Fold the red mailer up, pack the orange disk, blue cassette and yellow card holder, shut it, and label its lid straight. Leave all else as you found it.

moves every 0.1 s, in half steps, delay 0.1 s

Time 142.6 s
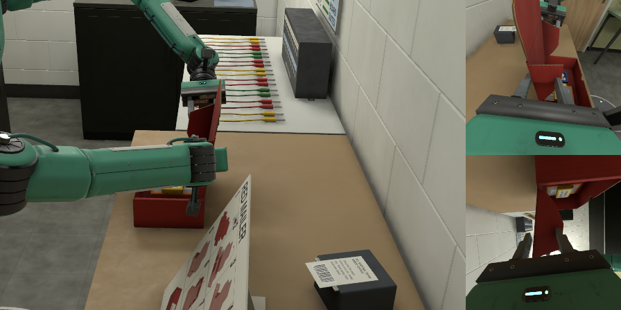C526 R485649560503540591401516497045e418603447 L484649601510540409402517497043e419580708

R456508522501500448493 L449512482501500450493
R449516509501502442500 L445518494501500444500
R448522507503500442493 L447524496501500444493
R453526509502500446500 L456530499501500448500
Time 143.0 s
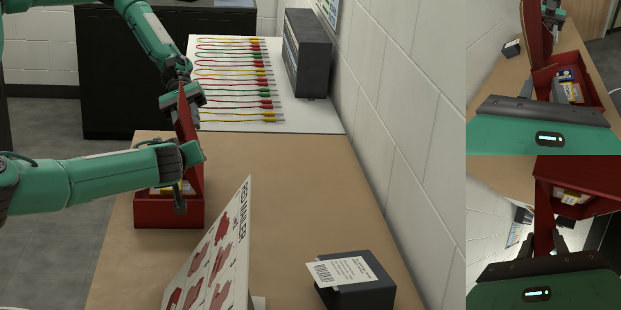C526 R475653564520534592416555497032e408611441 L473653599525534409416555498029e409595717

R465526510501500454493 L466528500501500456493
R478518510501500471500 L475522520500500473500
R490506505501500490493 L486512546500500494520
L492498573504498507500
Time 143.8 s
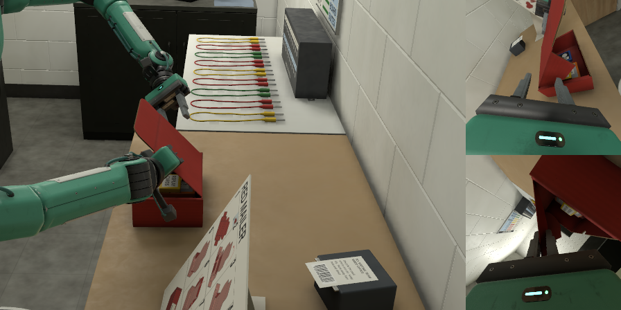C526 R469656565527529592431572497009e403618440 L468652616532543415423563503051e397587726

R501498498502500501497 L507462498526490516500e542372467
L504460501526490516500e539362454
R498498499502502499497 L505462504524490516509e535362440
L505464504524490516500e529374434
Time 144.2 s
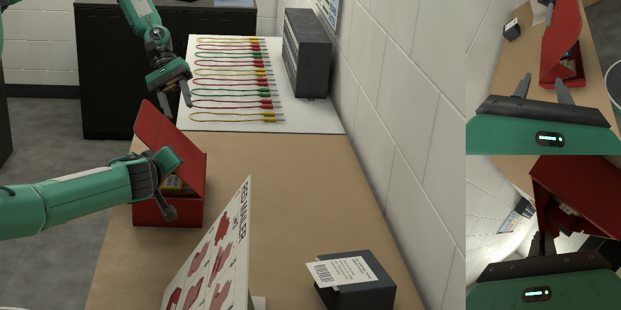C526 R470657565527529592431572498008e403618440 L470644617532561427415552507059e404558717

L504466501523490515500e518400441
L502466501521492515500e509432457
L501468502521492515500e505448464
L503466503523490513500e505448462
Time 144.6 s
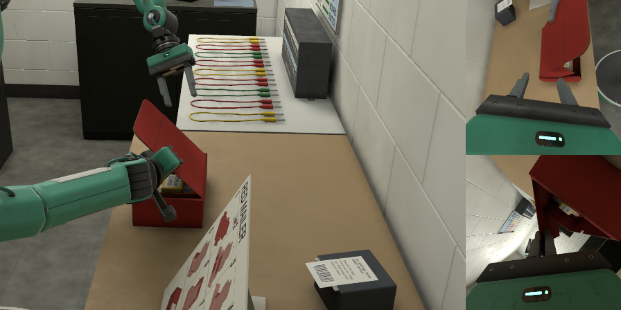C526 R470657565527529592431572498007e403618440 L471637617528575441409541509060e406540707

L502468501523490515508e507448456
L506474473530490526500e534454425
L509484436540488541518e568472387
L510498407542490546500e592512378
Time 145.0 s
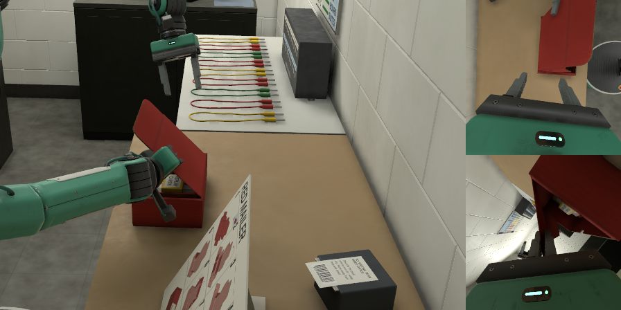C526 R470656565527529592431572498007e403618440 L472632611515592463402519509080e413530690

L509508394538492547510e600550378
L508512394534492546500e591556361
L505512395534492546511e577554339
L503510409530492539500
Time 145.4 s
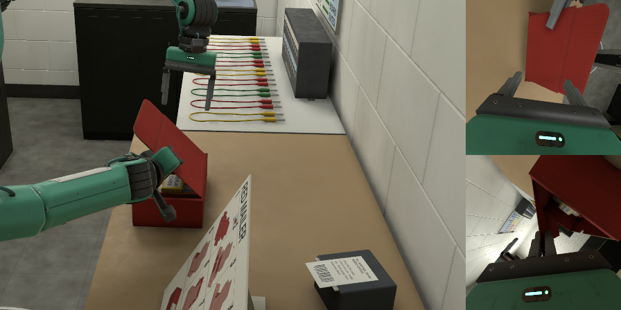C526 R470657565527529592430572498007e403618440 L475634587481598489402482503101e432540659

L503506430523494528505
L500502458512498516500
hold
L499498504500500500500
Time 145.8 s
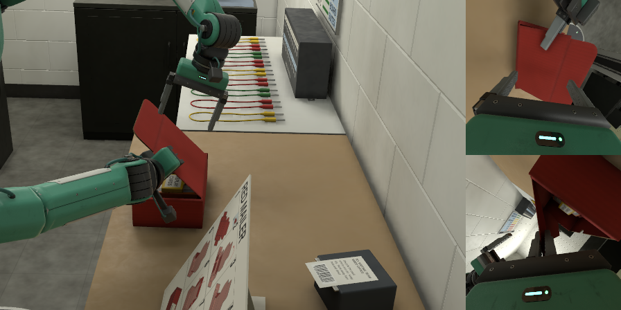C526 R470657565527529592431572498007e403618440 L475636576468595499405468498106e437546643

hold
L498498501
hold
hold
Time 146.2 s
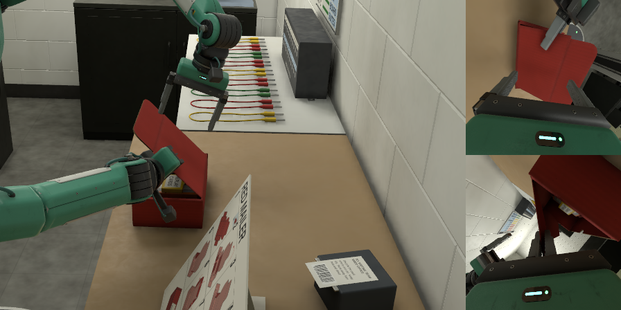C526 R470657565527529592431572498007e403618440 L475636576468595500405468498106e437546643

L482508503
L461520505500504500500
L448532505
L448540505500502500500
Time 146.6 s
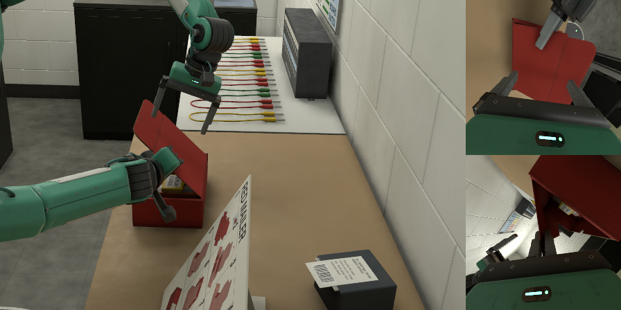C526 R470657565527529592431572498007e403618440 L469640577468595500405468499106e437545645

L455550503499502502500
L468558503
R499494502502500501500 L487562502499500498500
R501492502 L505560504499500489493
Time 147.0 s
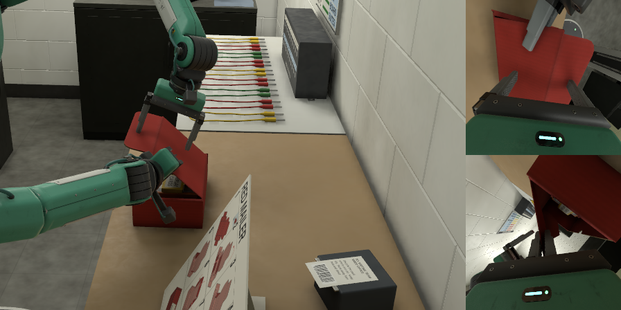C526 R469657565527529592431572498007e403619440 L462651577467594500406467500106e438550645

L513542504500502481500
L513520504500502473495
L507506504501500475500
hold
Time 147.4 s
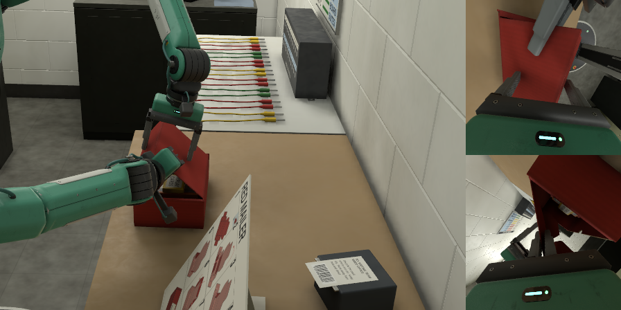C526 R470657565527529592431572498007e403618440 L465657577481598500402481500095e437547643

L501502502
L503502503499500498493
hold
L501500502501500496493
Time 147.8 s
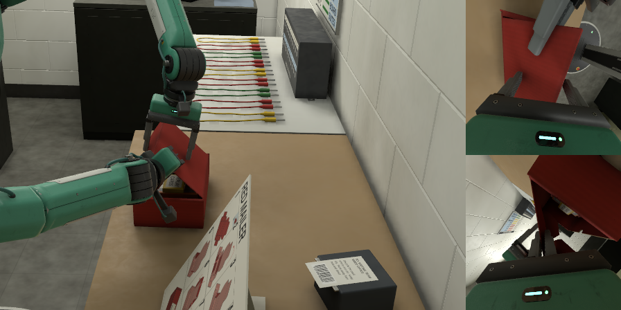C526 R470657565527529592431572498007e403618440 L465657577482598499402482500088e437547643

hold
L501498502501500498493
hold
L499500502499500498493
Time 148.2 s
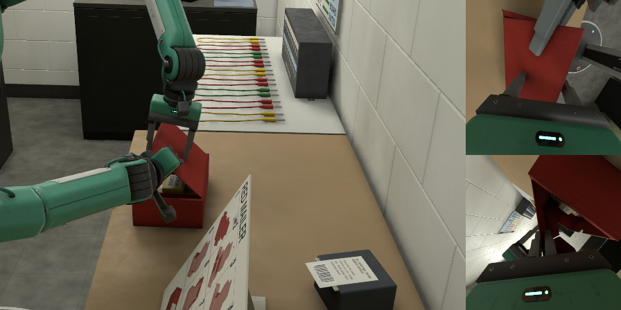C526 R470657565527529592430572498007e403618440 L465657577482598500402482500075e437547643

hold
L498498501500500500496
hold
hold
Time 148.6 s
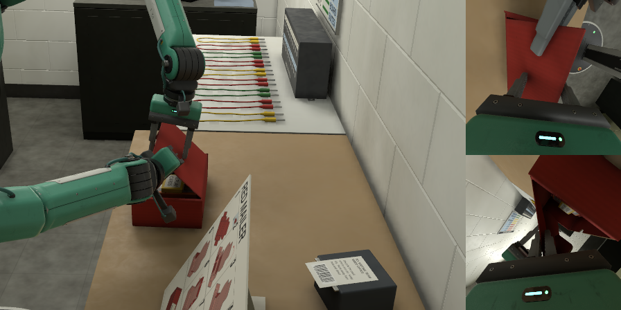C526 R470657565527529592430572498007e403618440 L465657577483599500401483500066e437546643

L496500501e505514504
Le512534522
Le518558543
Le520574552
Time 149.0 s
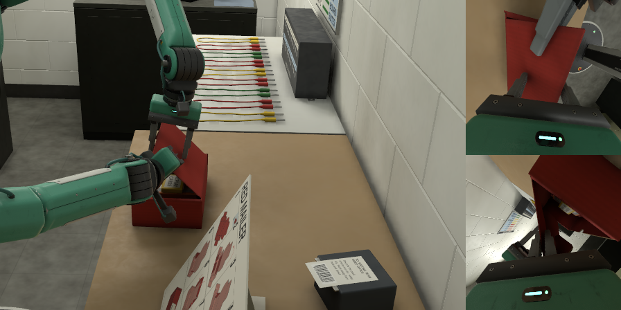C526 R470657565527529592430572498007e403618440 L465657577484599500401484500066e439552648

L496502501e517580547
Le514584544
Le510590541
L496502499e508596536
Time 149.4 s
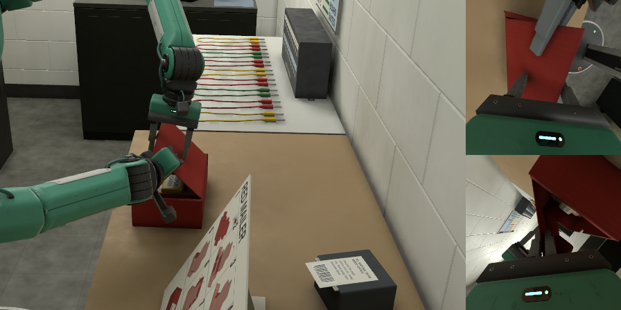C526 R470657565527528592430572498007e402619440 L465657577484599501401484500066e442568658

Le504598526
Le499596518
Le495600517
L498502499499502502500e491622514
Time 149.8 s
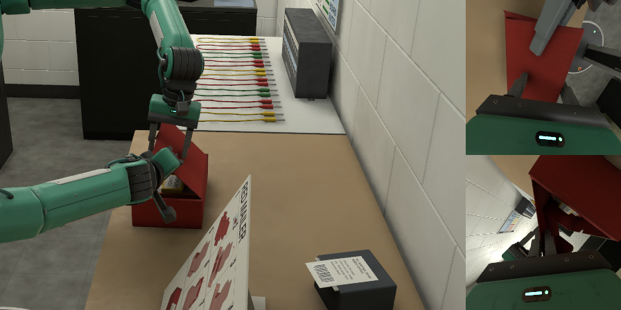C526 R470657564527529592430572498007e402619440 L465656577484599501401484500066e442586663

R498498508501500496500 L497506503498500499500e490598505
R490506505500500485500 L491516501498500487500e491558510
R481514507500500473500 L485528502500500473500e490530518
R479520506500500465500 L480534502498500466500e492516520
